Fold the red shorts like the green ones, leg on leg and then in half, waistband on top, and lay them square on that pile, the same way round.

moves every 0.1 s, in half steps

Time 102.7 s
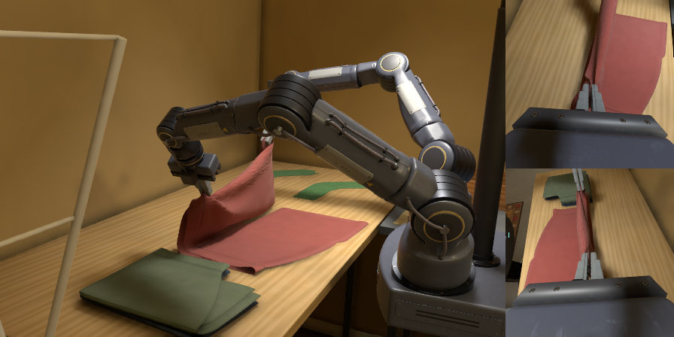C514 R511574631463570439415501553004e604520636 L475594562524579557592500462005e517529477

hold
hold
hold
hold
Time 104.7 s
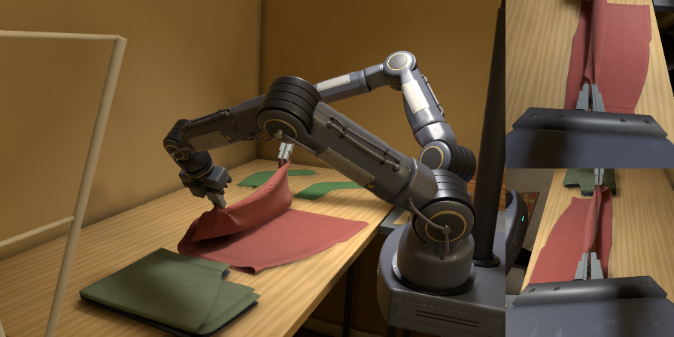C514 R526586623474569433407501537004e610519637 L484601557533579552584500446005e517530474

R541520475500484500500 L528514487499516501500
R543522477500482500500 L528516487499518501500
R543524477500482500500 L526516486500518500500
R540524477500482500500 L525516487500518500500
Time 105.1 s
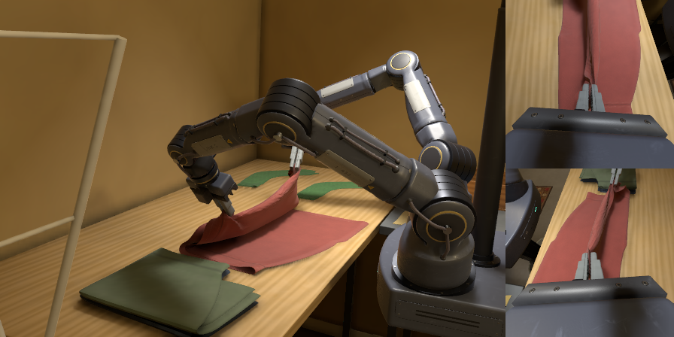C514 R534592618482569430403501525004e613519637 L490604555539580547577500436005e517531473

R537524477500484500500 L525516487499518501500
R536526478501484499500 L525516490499516501500
R537530477501484499500 L525516490499516501500
R537530477500484500500 L525516490500516500500
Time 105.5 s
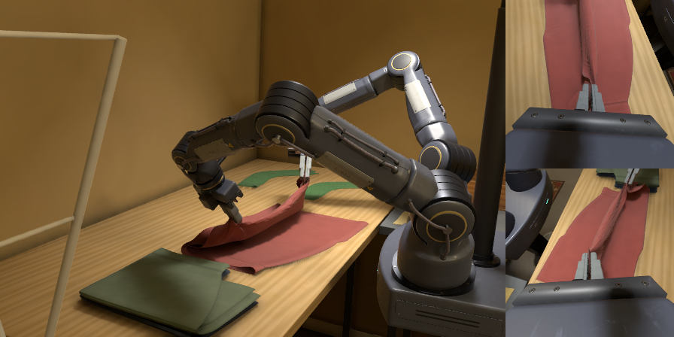C514 R541597614491569429401501514004e614519638 L495608553543580541568501427005e516532473

R536530478500484500500 L525516490500516500500
R533530479500484500500 L522518490500514500500
R530530479500486500500 L521518492499514501500
R529530480500488500500 L521518492499512501500
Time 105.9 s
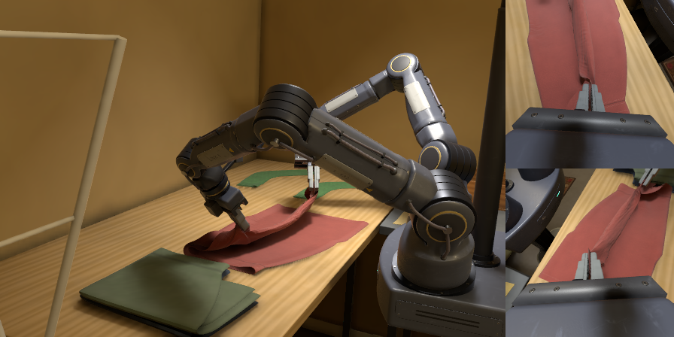C514 R548604610498569428400501503004e614521639 L499612552547580536561500420005e515533473

R529530480500490500500 L522516493499510501500
R526528483501492501500 L518516492500508500500
R526528483501492501500 L518516492500508500500
R523526483500494500500 L517516494500506500500
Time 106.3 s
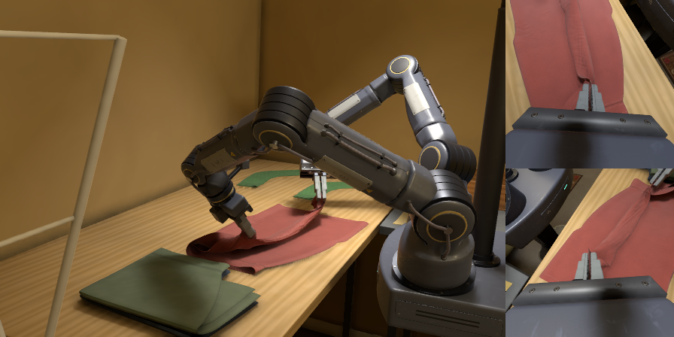C514 R553610607501569428400500498004e614522640 L502616551549581534556500417005e515534473

R520526483500496500500 L517514496500504500500
R518526486500496500500 L514514497500504500500
R518524486 L513512495
R514520488 L513512495
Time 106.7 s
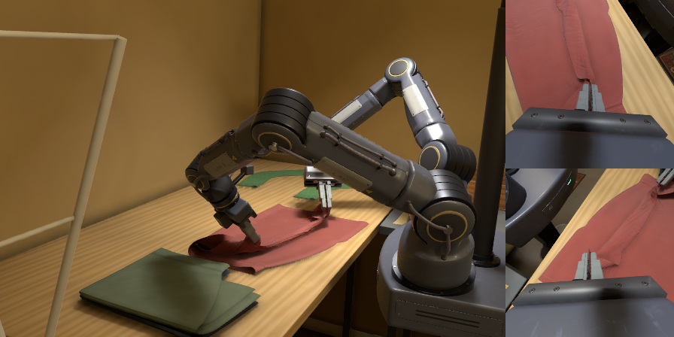C514 R557616603503569428400500496004e614524641 L505619550550581532554500416005e515535473

R514516488 L511510497500502500500
R510510492501498499500 L507506498
hold
hold
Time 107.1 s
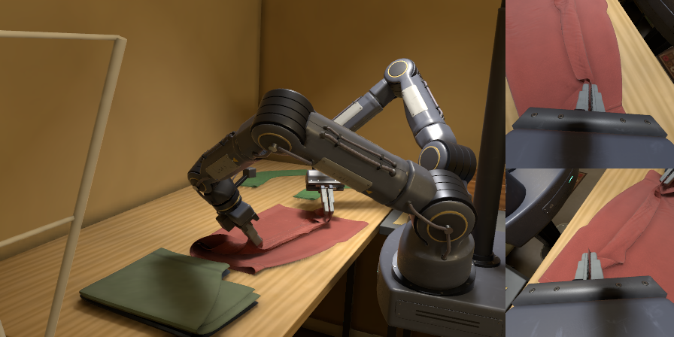C514 R558618602504569428400501495004e613524642 L506620550550581532554500416005e514535473

hold
R503500500499500501536 L503498497500500500536
R506500500 L503498494
R511500499 L504500493
R514500499 L505500488
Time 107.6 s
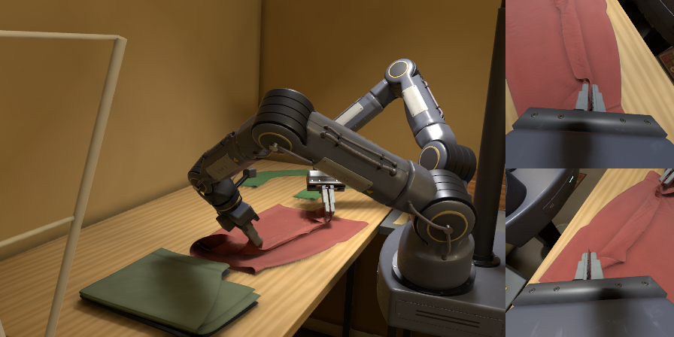C514 R559618603504569428400500495004e614524642 L507620549550581532554500416013e515535472

R514502499 L505500488
R514502499 L505500488
R511502499 L504500493
R508500500 L503500494
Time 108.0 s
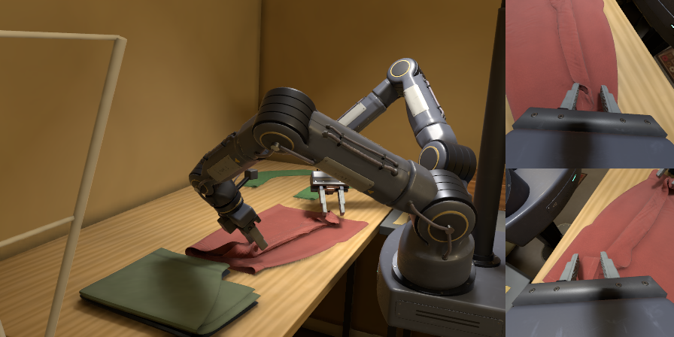C514 R561619603504569428400500495040e616524642 L508621547550581532554500416041e515534471

L503500497
hold
hold
L501498499
R501498499503500500500
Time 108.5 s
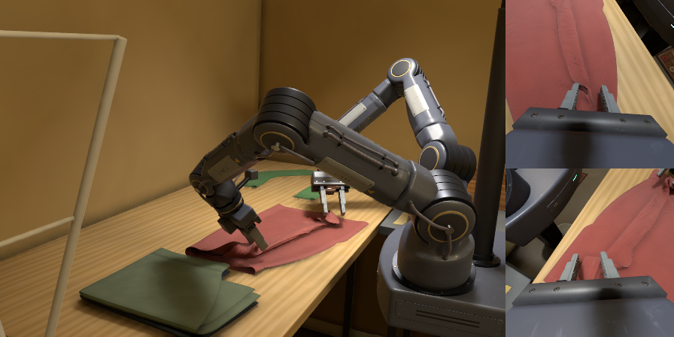C514 R562619603504569428400500495040e616524642 L508621547550581532554500416041e515534471

R501498499506500500500 L501498499500500503500
R499498499507500501503 L500498500499500504503
R496498499513500501500 L497496503496500507500
R494496500518500501505 L496494504493500510505
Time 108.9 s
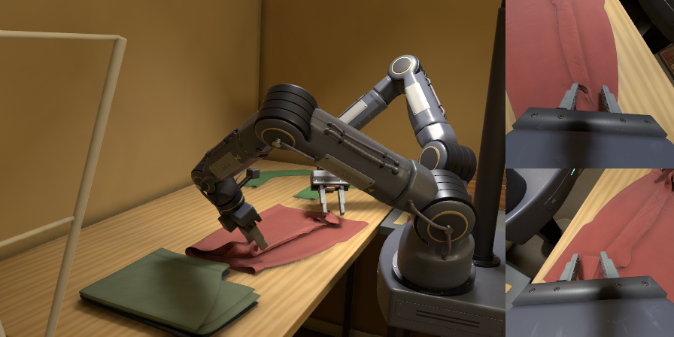C514 R561619603504573432400500495040e616522640 L507621547547582531554501416044e516533471

R493494502524500500500 L496494504492500512500
R493494502527500503505 L493494505491500513500
R490494502527500503500 L493494505491500513500
R492492500528500501500 L495492506492500515504
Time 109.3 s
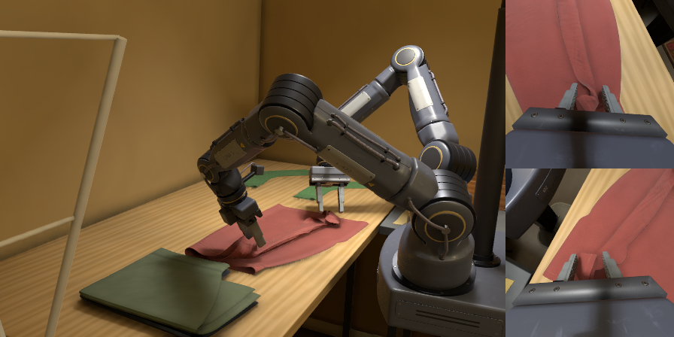C514 R559618603503585448400500495047e615515634 L506619548539589525554500416050e518529475

R493494502526500502500 L495494506494500513500
R494494500521500500503 L496494504493500510500
R496496502516500501500 L497496503495500509500
R497496500511500499500 L497498500
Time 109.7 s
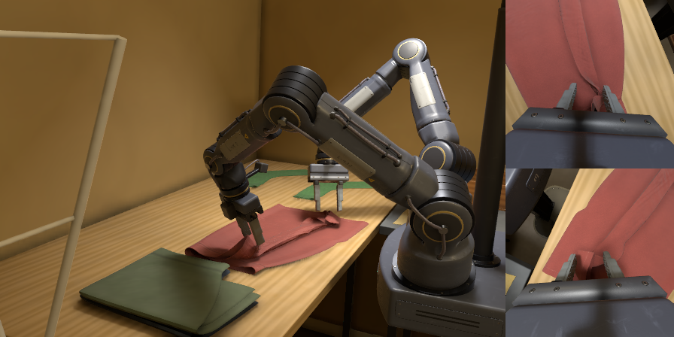C514 R558617604502592461400500495050e614510629 L505619550532592521554501416050e520526478

R500496500507500501500 L500498500497500503500
R500498500
hold
hold
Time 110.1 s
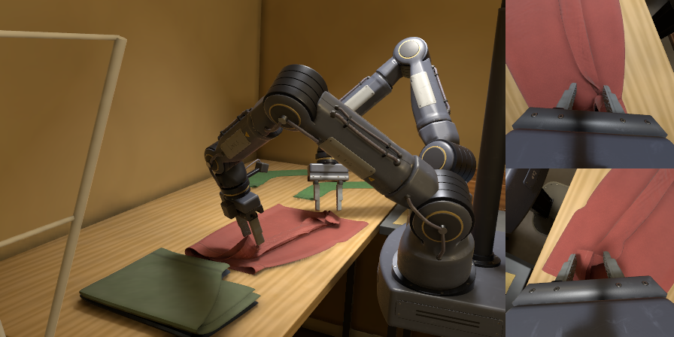C514 R557617604502593463400500495050e614509628 L504619550531593520554500416050e520525479

hold
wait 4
R501500499500502497500 L500500497500498500500
R501502499503504494497 L500500494
R503506500505508491500 L498500490500496500500
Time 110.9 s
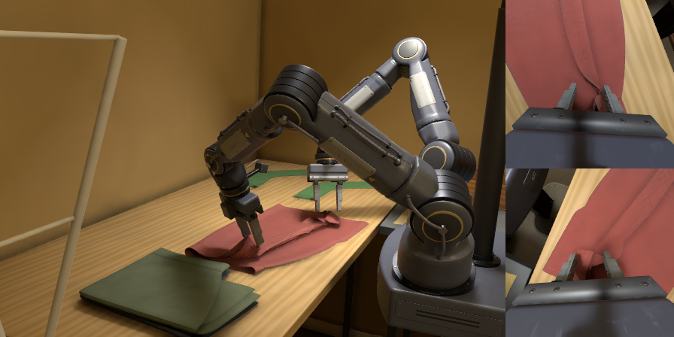C514 R557617604504593463400502497050e613510628 L504619549531593520554500416050e520525478

R503508500508512488500 L497500489500494503497
R504510501508516485500 L494500486500492503500
R504510501509518484500 L494502486499490501496
R504512501510518483500 L495504485499490501500
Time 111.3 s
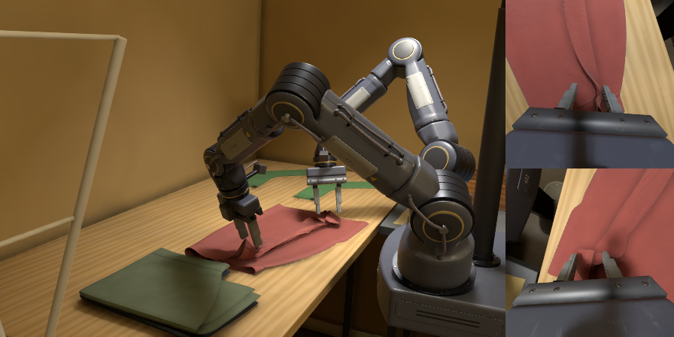C514 R558619604509594468401512508047e609510627 L503619547529593522559500419045e521524477

R503512500510516483497 L495502485499490501500
R503510500509516484500 L494500483499492501500
R504508498506514487500 L495500487499494501500
R503506500505510488500 L497502492499496501500
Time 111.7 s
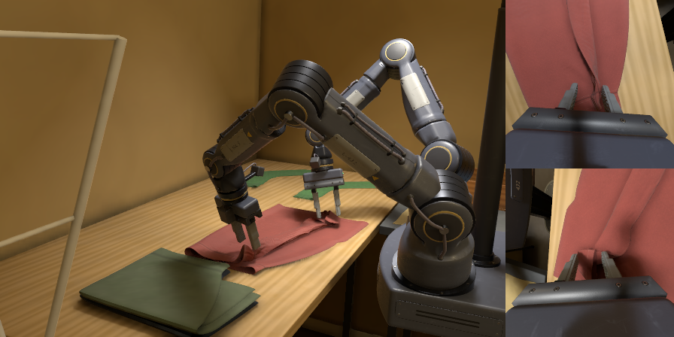C514 R558622604517595472405523520044e604511626 L501620544527594522564500423046e522523475

R503504500504506493500 L500500494499496501500
hold
L501498499
hold
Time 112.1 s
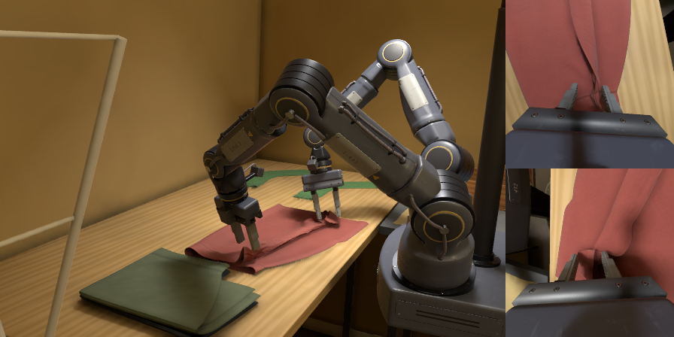C514 R559622604519594473406526523044e602511626 L501620543526594522565500424046e522523475

hold
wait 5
R503498500500500500489 L503496500
R503498500500500500478 L500494500
L500488500
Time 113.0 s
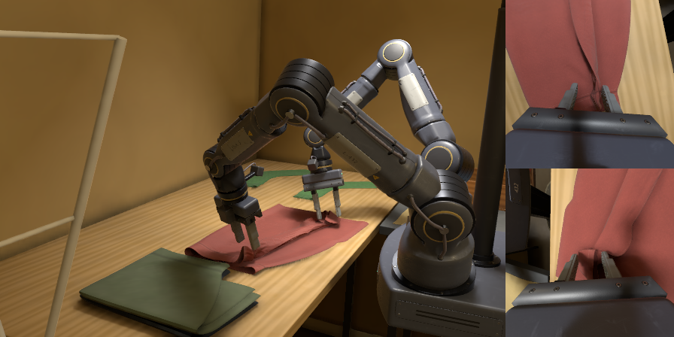C514 R559622605519594473406526523038e603511626 L501619544526594522565500424046e522523475

R501500499500500500469 L500484500
L500478500
R501500499500500500484 L499476501
L497474500
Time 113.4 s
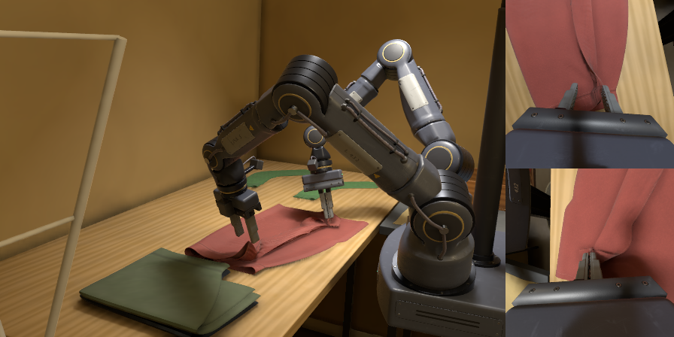C514 R559623604519594473406526523001e602511626 L501615544526594522565500424046e523521474

R500498500 L497474500
L497474500
L499476501
L499478501
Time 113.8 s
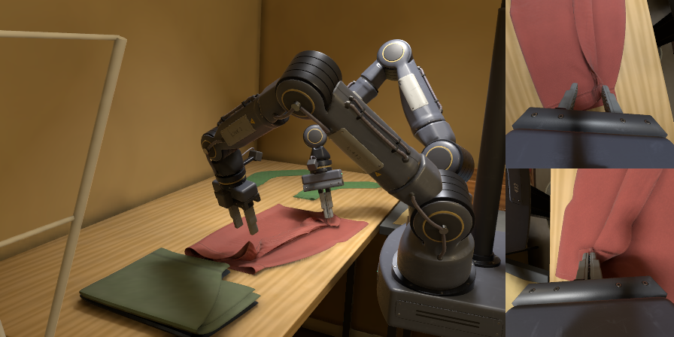C514 R559622605519594473406526523001e602511626 L500610544526594522565500424046e525519474

L499482501
L500486500
L500490500
hold
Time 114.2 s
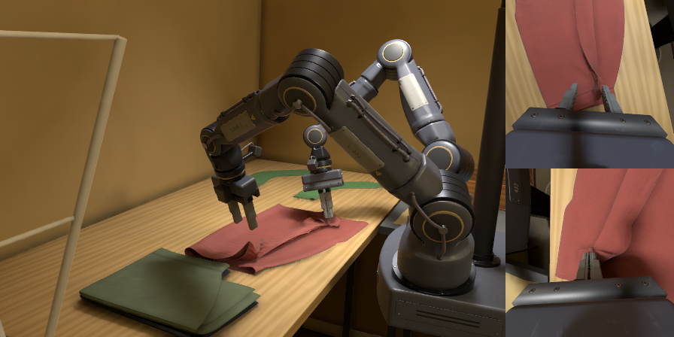C514 R559622605519594473406526523001e602511626 L499607544526594522565500424046e526518474

hold
hold
R507492501
R516486503
R520482505500498503500
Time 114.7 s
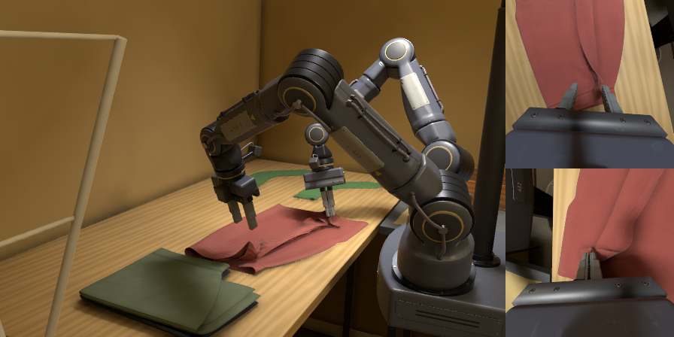C514 R560621605519594473406526523001e604510626 L499608544526594522565500424046e526518474

R522480506502496504500
R523480507500494506500
R524480509500490508500
R524484509501488511500 L501498499
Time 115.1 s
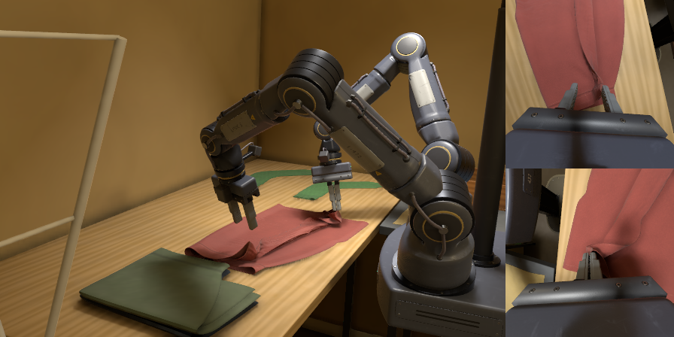C514 R565617607515595475404520518001e611507623 L499608544526594522565500424046e526518474

R529486507501486511500
R529492507501484514500
R529496507501482517500
R529498507501480517500
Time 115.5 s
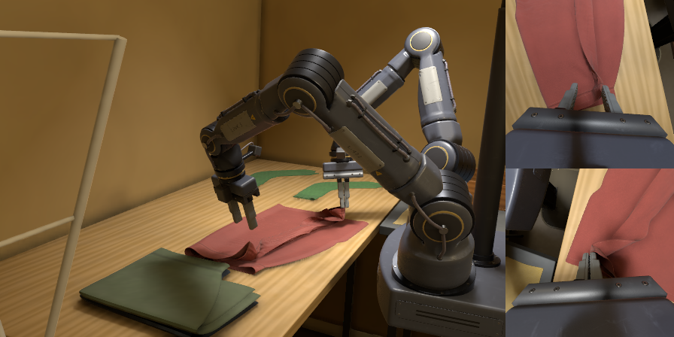C514 R570616608509597476401511508001e620503620 L499607544526594522565500424046e526518474

R529498507502480518500
R530500506501478520500
R529500504501478520500
R526502504502480518500
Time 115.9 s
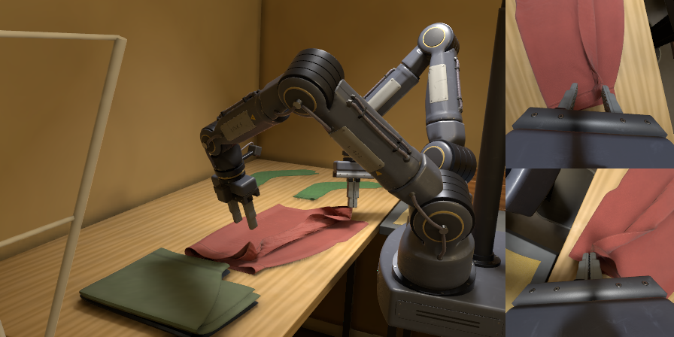C514 R576616610498597478401496491001e627500615 L499607544526594522565500424046e526518474

R524502506502482518500
R523504505501482517500
R521506503501484514500
R519508503501486511500
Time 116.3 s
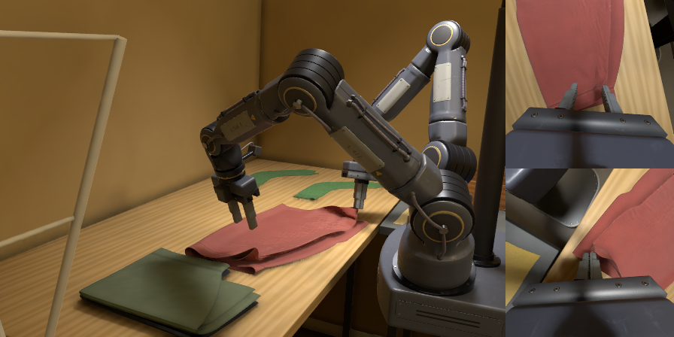C514 R580617611489597478403485479001e632498611 L499607544526594522565500424046e526518474

R516508503500490508500
R516510503500494506500
R516510501502496504500
R513510501500496503500
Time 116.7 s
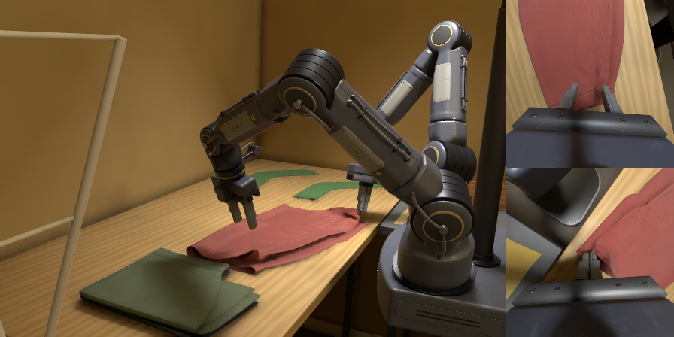C514 R583619612486597478405481474001e633498611 L499607544526594522565500424046e526518474

R510508501
hold
hold
R501500499501500501500
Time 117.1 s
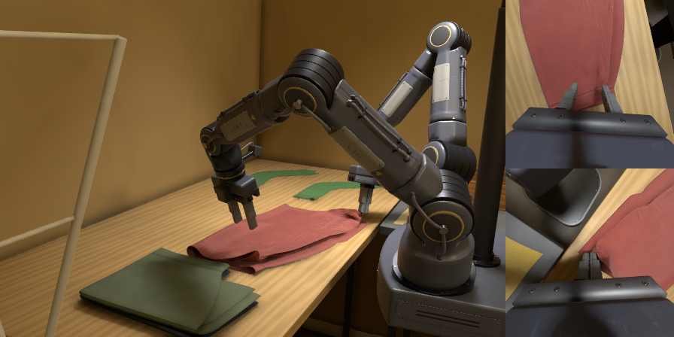C514 R584620612486596477406480474001e633498612 L499607544526594522565500424046e526518474

hold
hold
R506502503 L500496494500498500500
R510508504 L499494489499494501500
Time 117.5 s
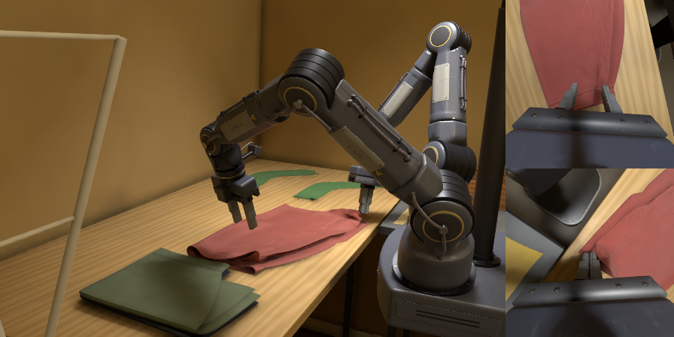C514 R584621612486596478406480474001e633498612 L499607544526594522566500425046e526518474

R512514505 L498490479497490500500
R510514507 L496486472496484502503
R509510505 L494482462494480503500
R507508504500500500522 L492478455493476502505
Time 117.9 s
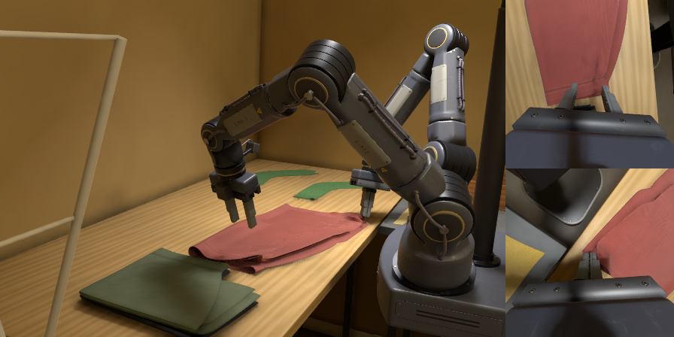C514 R586624614486596477406480474001e633500615 L498604537522595522575498433046e530515471

L490476448490472502500
L490474442490468502508
L490470437489466503500
L488468435489464503504
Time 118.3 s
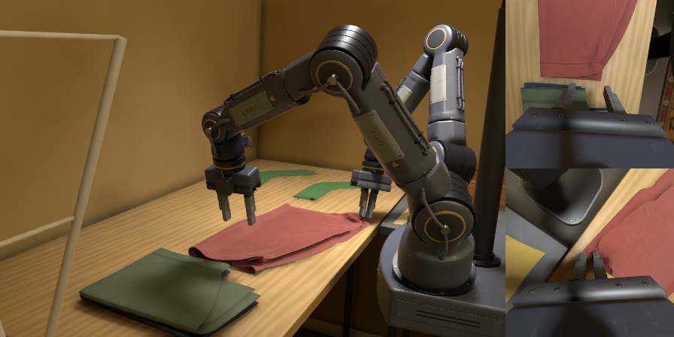C514 R586624614486596477406480474020e632500616 L496599525515597519588496453058e537509466

L488468433489462503500
L488468430489462503503
R501494499501502499500 L488466430487462502500
R500488500501508499505 L488466430487462502503
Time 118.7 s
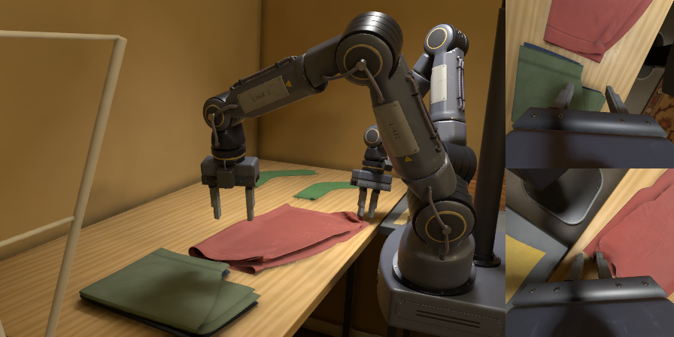C514 R586624614486597478405481475028e632500615 L493592511508599514598495480064e546504462

R499480501503514497500 L488466430489462503500
R497474503504518496504 L490470431489464503500
R494468503507522493500 L490470434489466503500
R494464503507526493503 L490472440489468503505
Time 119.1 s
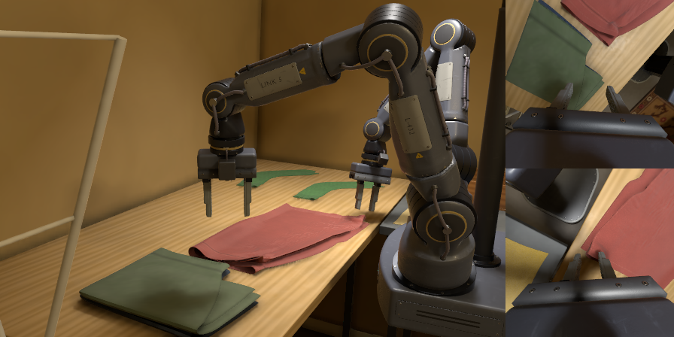C514 R585618615487598483402485488035e634497609 L490585497503600508600497507068e554500459

R494462503507528493500 L492474447490470502500
R496460504507528493503 L492476449490472502500
R497464503505524494500 L494480459493478502500
R497470503505522494500 L496484466493482502500
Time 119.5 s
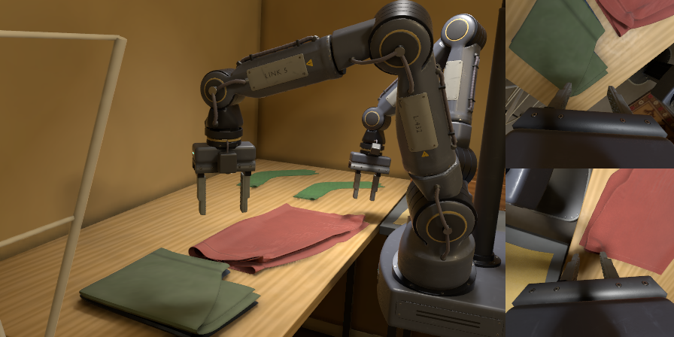C514 R584610615490599490401490507038e638494601 L488581487501600502597499525069e557499458

R497478503504516496500 L497488476496488502500
R499486501503510497500 L499492486497492500500
R500492500 L500494492
R501496499500502500500
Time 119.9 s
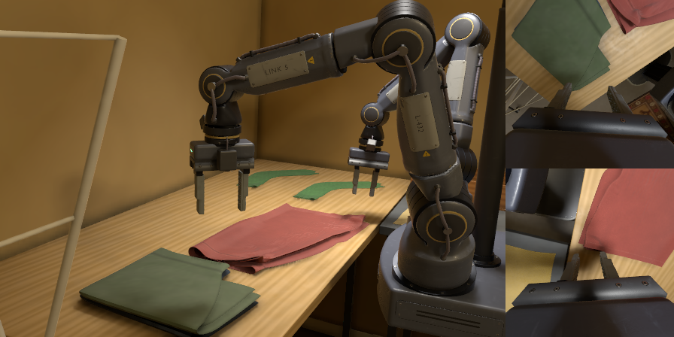C514 R584608616491599492401492513038e639494598 L488580484500600500595499531069e558499458

hold
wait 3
R503500500
R503502500
hold
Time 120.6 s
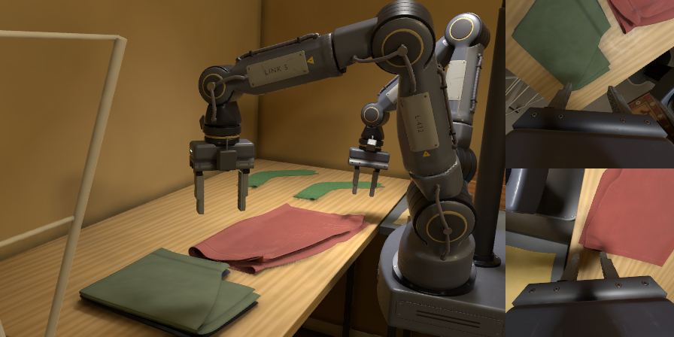C514 R584608616491599492401492513038e639494598 L488580484501600500595499530069e558499458

hold
hold
R495494493500500500509
R488490486
R482488481500502500500
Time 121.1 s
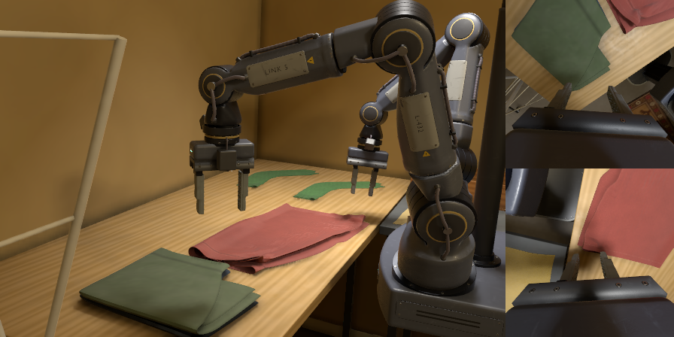C514 R582607614491599492401492513046e639494598 L488580484501600500595499530069e558499458

R482488481
R479488478500504500500
R478488477500506500500
R476486476500508500500
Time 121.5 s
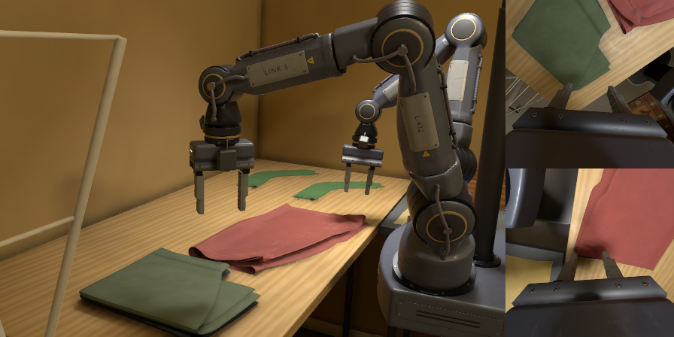C514 R577605609491599493402492517047e639494599 L488580484501600500595499530069e558499458

R476486476500508500500
R475486474500510500500
R472488472500514500500
R469488469500516500500
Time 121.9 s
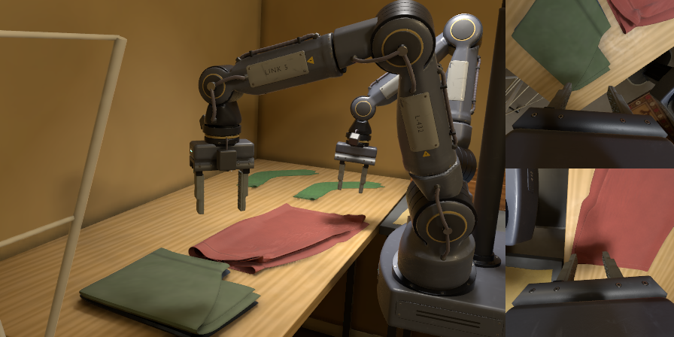C514 R571602604491599494404493525047e638494601 L488580484501600500595499530069e558499458

R469488469500518500500
R469488469500520500500
R466488469499522499500
R464490468499524499500
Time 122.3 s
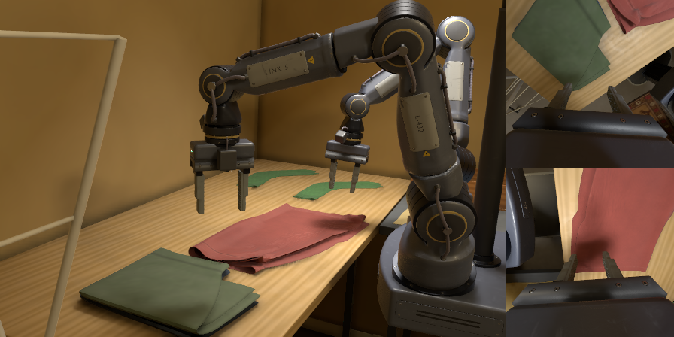C514 R564600597491599495408494539047e633496606 L488580484500600500595499530069e558499458

R463494466500526500500 L503500500
R462496465500528500500
R460496464500532497500
R460496464500534497500
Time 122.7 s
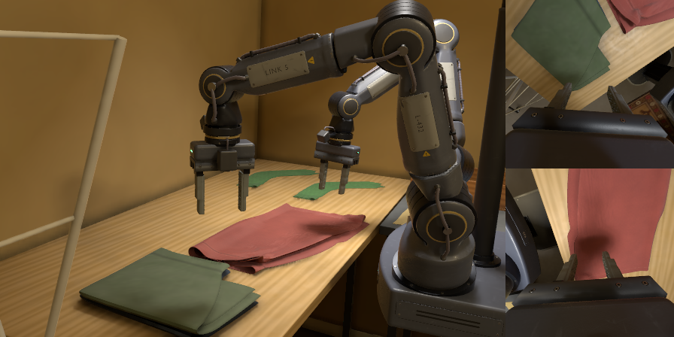C514 R555599590492600497419495558047e625498611 L488580484500600500595499530069e558499458

R457498461500534497500
R456500462499536499500
R453502463500538500500e434518510
R451502461501538499500
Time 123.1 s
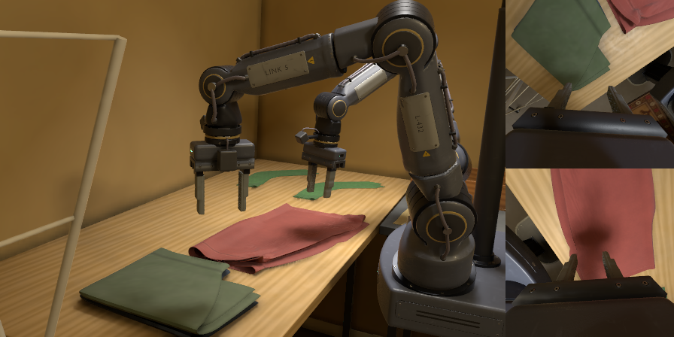C514 R545599582492600499436496577047e612501614 L488580484500600500595499530069e558499458

R451502461500538497500
R450502460499540499500
R451502461499540499500
R450502460501538499500
